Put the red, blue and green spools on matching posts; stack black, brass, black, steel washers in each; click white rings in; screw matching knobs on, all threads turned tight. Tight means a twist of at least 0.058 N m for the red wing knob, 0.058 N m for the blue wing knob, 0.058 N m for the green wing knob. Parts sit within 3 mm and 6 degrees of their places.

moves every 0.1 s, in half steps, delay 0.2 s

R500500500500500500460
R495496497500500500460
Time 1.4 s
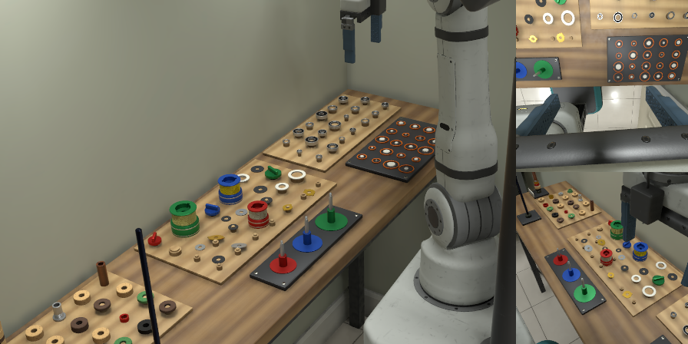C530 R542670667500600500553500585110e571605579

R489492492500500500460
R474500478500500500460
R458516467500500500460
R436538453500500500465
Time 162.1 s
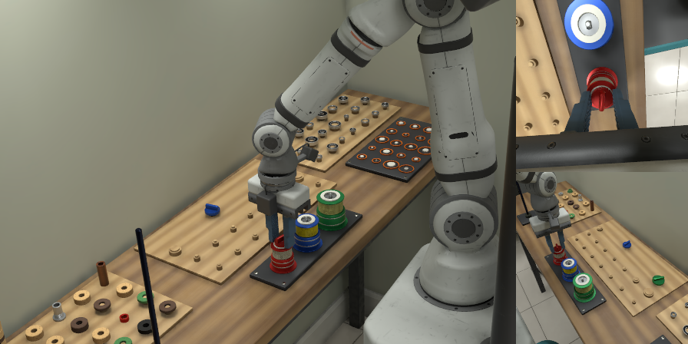C530 R495729583500600501569500428027e560606569

R498500500500566500500
R498500500500524500500
hold
hold
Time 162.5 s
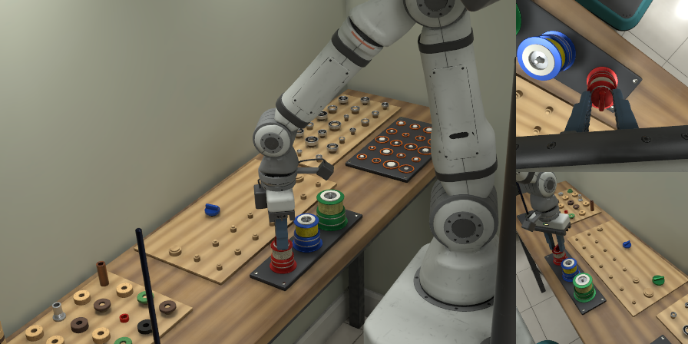C530 R495729583500600500502500400027e561606569

R500500500500500500510
R500500500500500500506
hold
hold
R500500500500496500500
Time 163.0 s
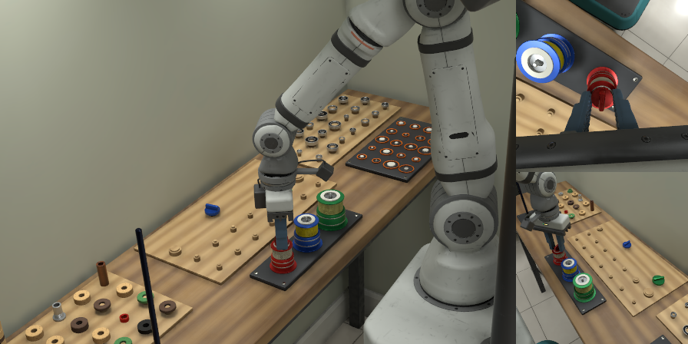C530 R495729583500600501501501400032e561606569

R500498500500464500500
R500498500500422500500
R500500500500394500500
R500500500500388500500
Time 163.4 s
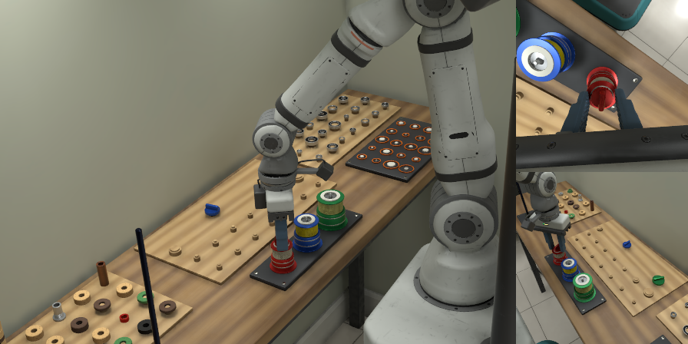C530 R495729583500600500517500401033e561606569

R500500500500386500500
R500500500500386500500
R500500500500386500500
R500500500500386498500
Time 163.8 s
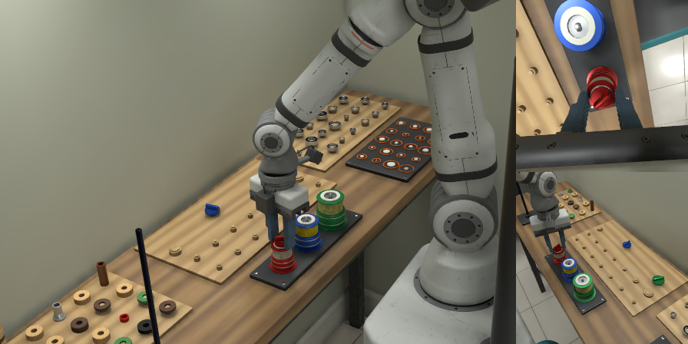C530 R495729583500600500575500434033e561606569

R500500500502386500500
R500500500502386500500
R500498500500386500500
R500498500500388498500
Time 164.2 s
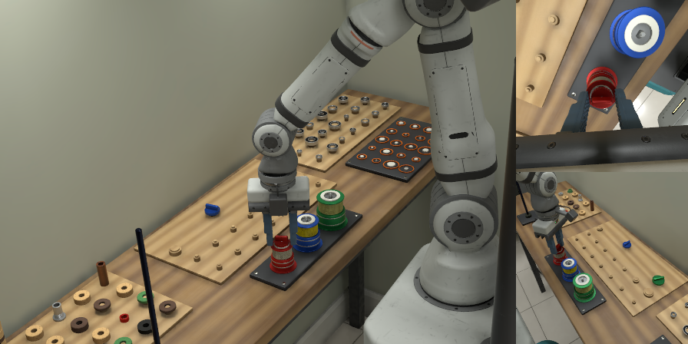C530 R495730583499600500599501516033e561606569

R500500500500420500500
R500500498500462500500
hold
R500500500
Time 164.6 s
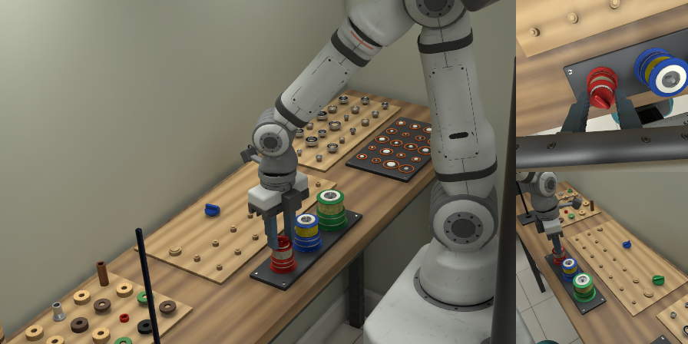C530 R495729583500600500570500572033e561606569

hold
R500500500500502500490
hold
hold
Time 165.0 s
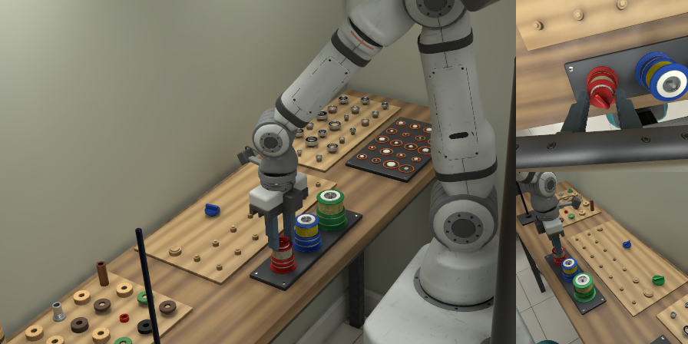C530 R495729583500600500569500572033e561606569

hold
R498500500500516500500
R498500500500556500495
R498500500500592500500
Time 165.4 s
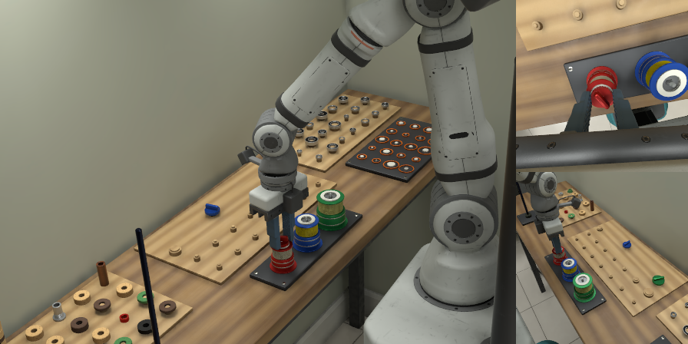C530 R495729583500600500572500570027e561606569

R498500500500612502500
R500500500500614502500
R500500500500614502500
R500500500500614500500
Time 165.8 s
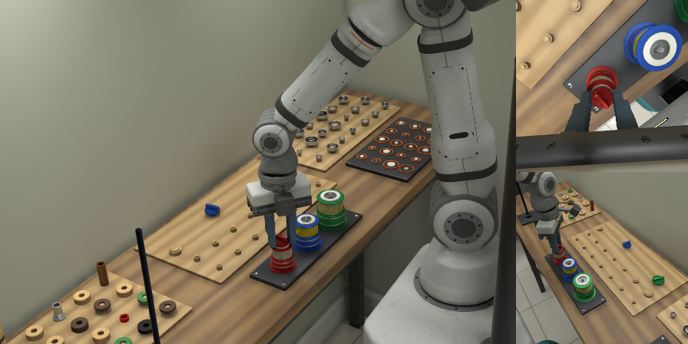C530 R495729583500600500600500508027e561606569

R500500500500614500500
R500500500500614500500
R500500500498614502500
R500500500498598502500
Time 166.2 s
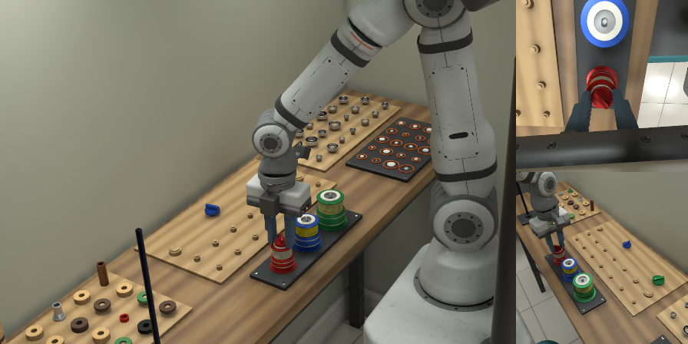C530 R495729583500600500582500443026e560606569

R502500500500560500500
hold
hold
hold
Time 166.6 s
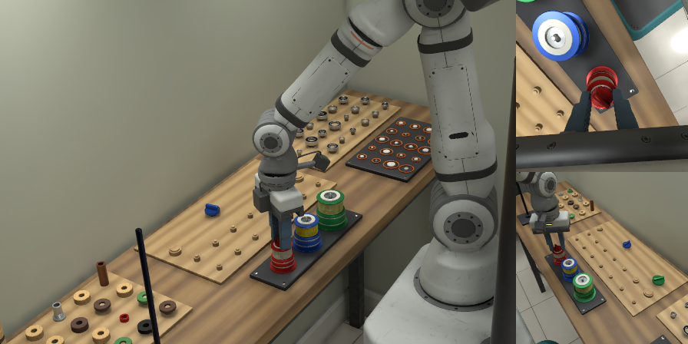C530 R495729583500600500540500409027e561606569

R502500500500500500514
hold
hold
hold
R500492500
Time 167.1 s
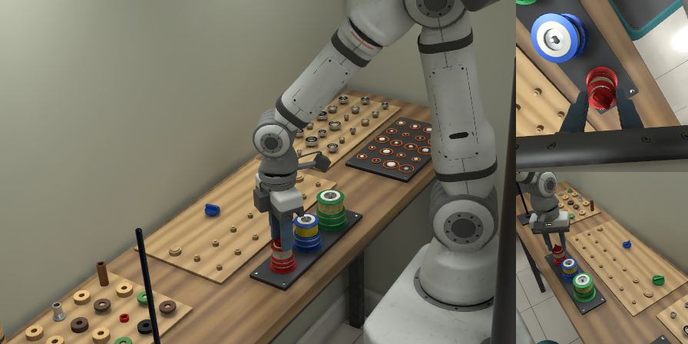C530 R495730583500600500540500408041e561606569

R500478500
R492464509500492500500
R478460528500470500500
R460468555500448500500
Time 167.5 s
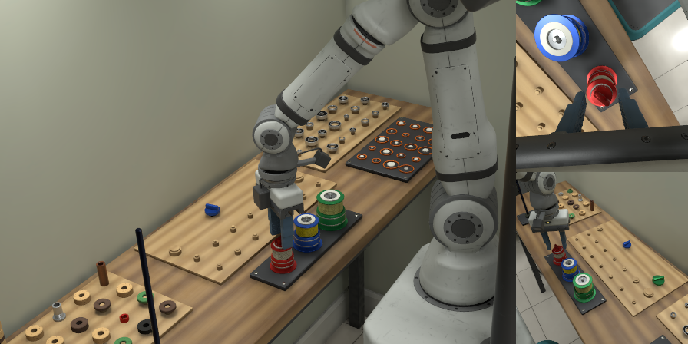C530 R495726583500600500542500409041e563605569

R444484579500432500500
R433500593500422500500
R428510598502416500500
R430516598502412500500
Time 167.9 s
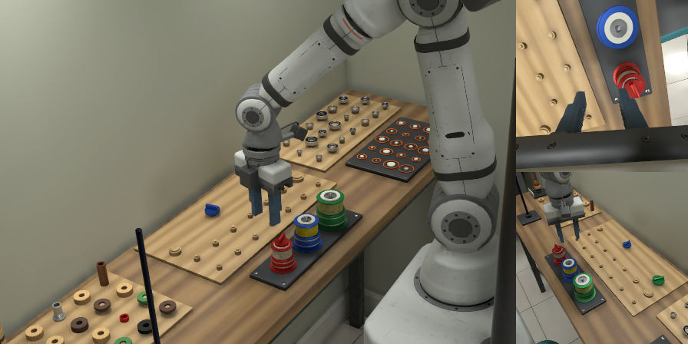C530 R486722595500600500571500429041e559606571

R430518596502410500500
R430522596502410500500
R433524593502410500500
R439526584502412500500
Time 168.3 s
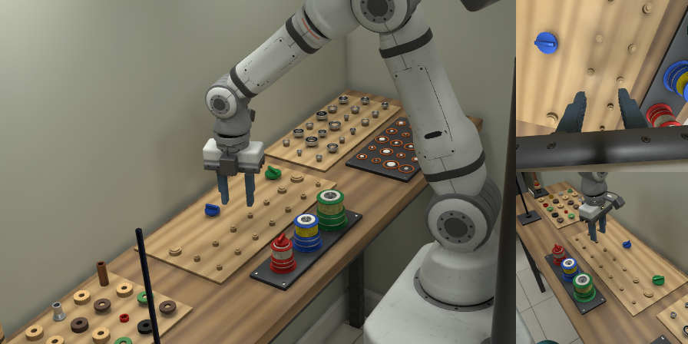C530 R472725614500600499598500482041e543611581

R449524569502416500500
R464520550502422500500
R478512530502430500500
R489508516502444500500
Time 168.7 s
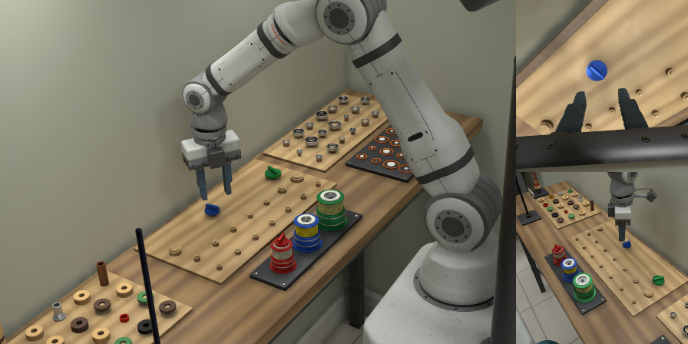C530 R460730631500600500589500546041e528620593

R496504507500470500500
R500500502500490500500
hold
hold
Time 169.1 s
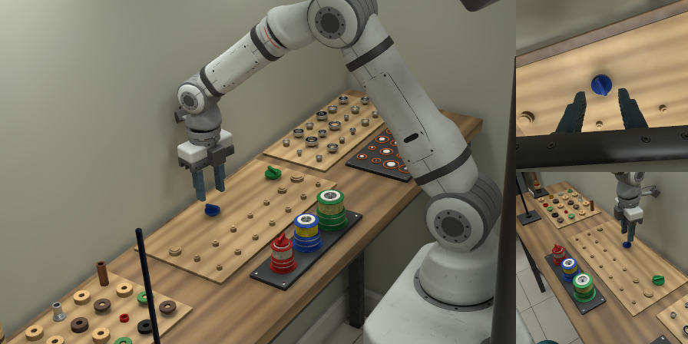C530 R459731633500600500574500567041e526622594

hold
hold
R498514500
R498530500
R498544500
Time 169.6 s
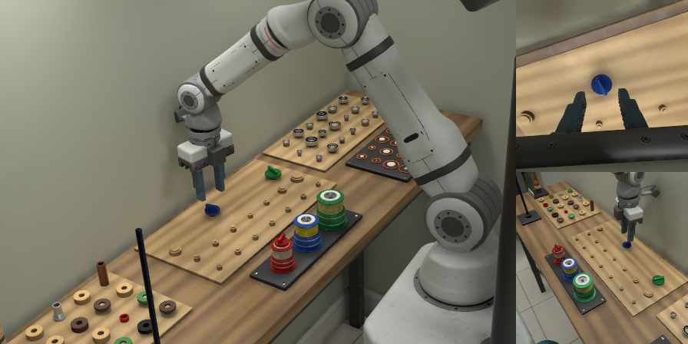C530 R459732633500600500574500567041e526622594

R500546500
R500536500
R500522500
hold
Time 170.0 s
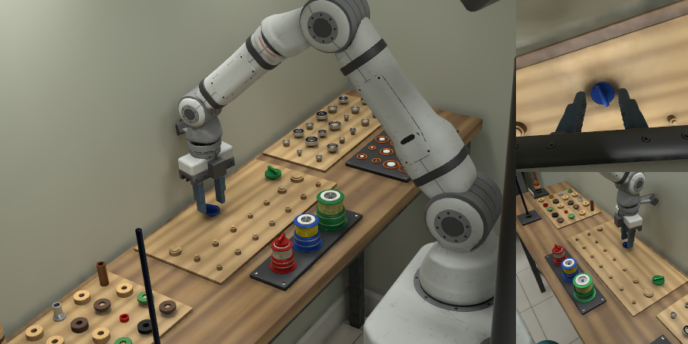C530 R458740633500600500574500567041e523625596

hold
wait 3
R502500500500500502488
hold
R500500500500500500500
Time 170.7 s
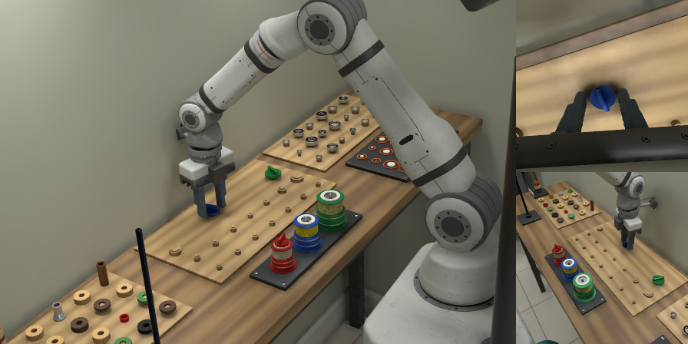C530 R458742633500600500574500567041e522625597

hold
hold
hold
R502494500500500500496
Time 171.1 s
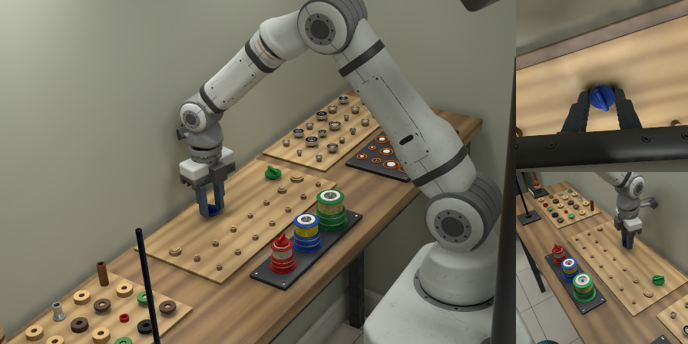C530 R458742633500600500574500567032e522625597

R502486500
R502472498500484500500
R507456495500454500500
R519444485500426500500
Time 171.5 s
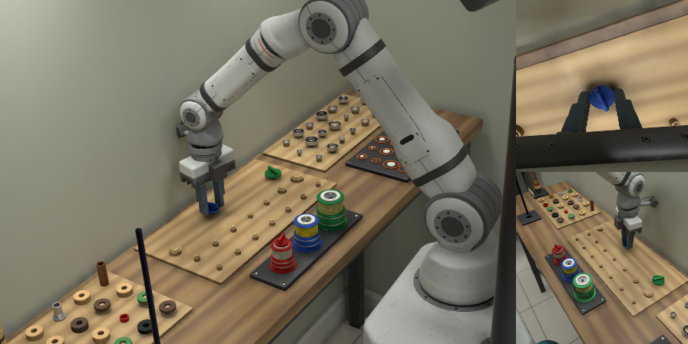C530 R459740633500600500574500567032e523625596

R540438475500412500500
R554444464502402500500
R566454456502394498500
R571464451500388498500
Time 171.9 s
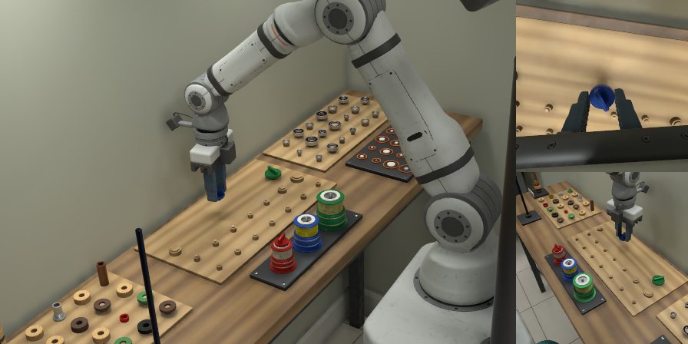C530 R465728629499600500523500597032e533617590

R573470449500384498500
R575476450500382498500
R575480450500378498500
R575484450500378498500
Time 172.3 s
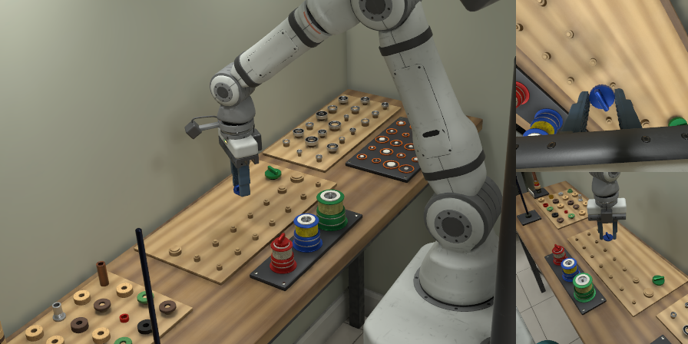C530 R478722620499600500456499590032e544611584

R576488448500378498500
R576492448500382500500
R575498450500384498500
R566502456500390498500
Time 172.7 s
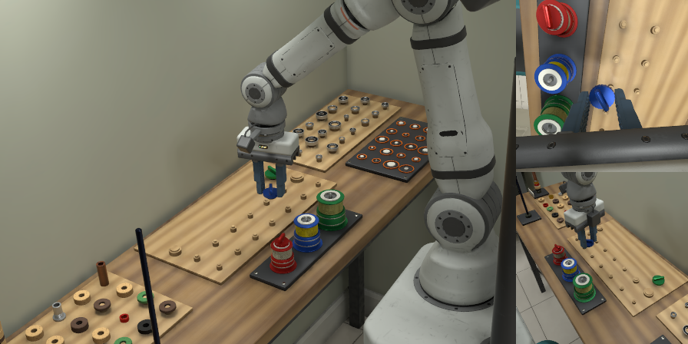C530 R495719609499600501402499518032e562606573

R554504464500396498500
R537506477500404500500
R523504486500412500500
R510502492500434500500
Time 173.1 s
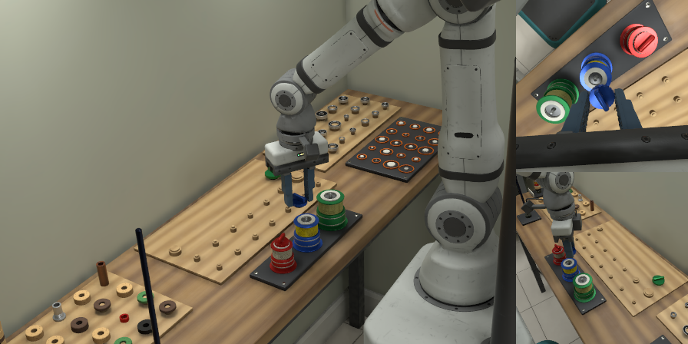C530 R505719602500600501411500455032e571605568

R503502496498466498500
hold
R500500502500500500500
hold
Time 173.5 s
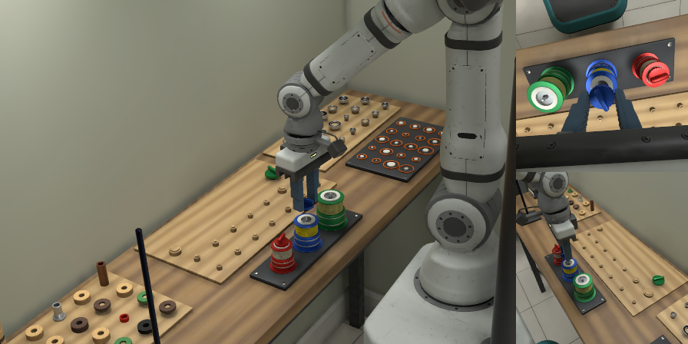C530 R507720600500600500433500425032e573605567

hold
R500510500
R502520498
R502530498
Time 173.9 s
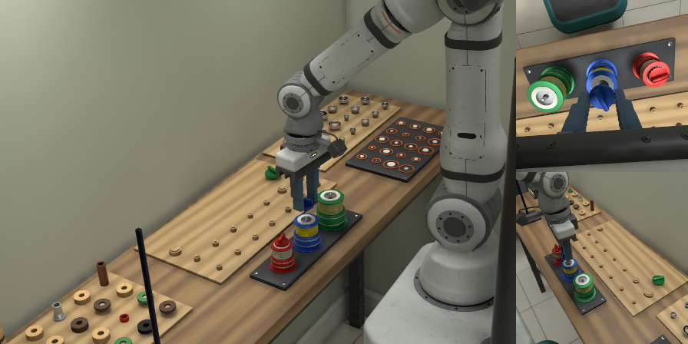C530 R507720600500600500433500425032e574604567

R500534500
R500528500
R500516500
R500506500
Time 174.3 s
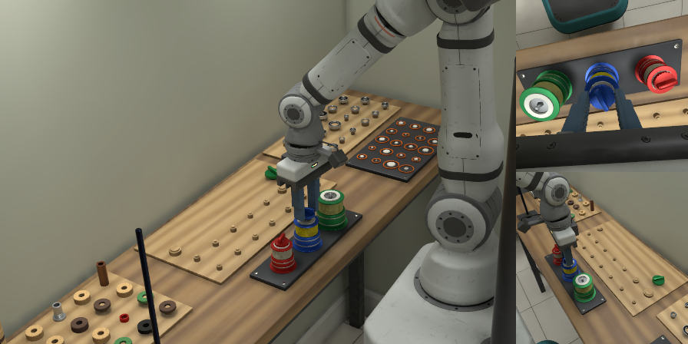C530 R508726600500600500433500425032e570605569

hold
hold
R498502502
R498498502
hold
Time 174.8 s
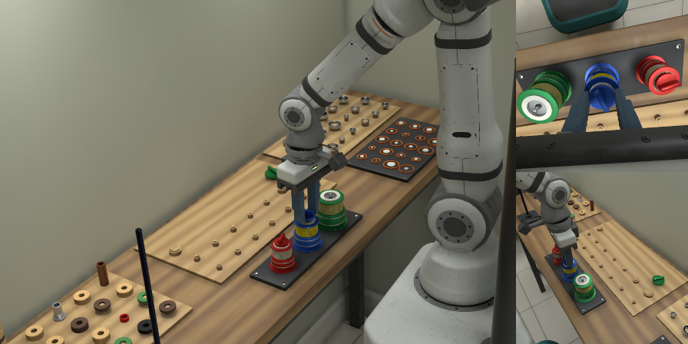C530 R508727600500600500433500425032e569605569

R500500500
R500504500
hold
R500502500
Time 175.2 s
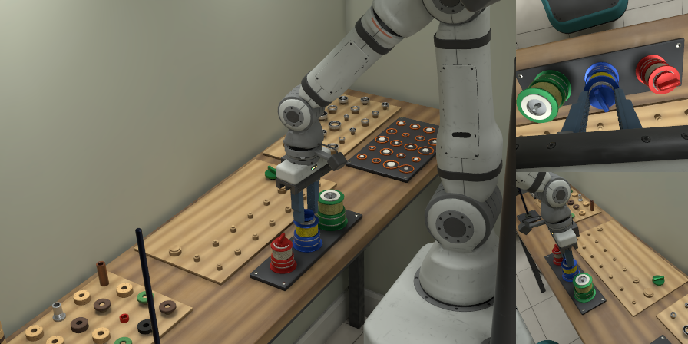C530 R507727600500600500433500425032e569605569

hold
hold
R500500500500550500505
R500500500500598500500
R500500500500626500500
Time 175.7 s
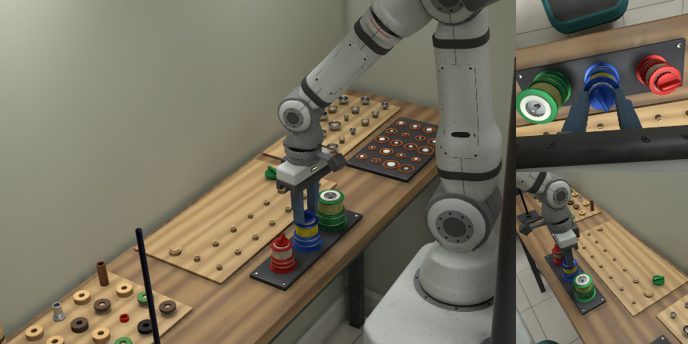C530 R507727600500600500426500433032e568605570

R500500500498628502500
R500500500498630502500
R500500500498630502500
R500500500500628500500
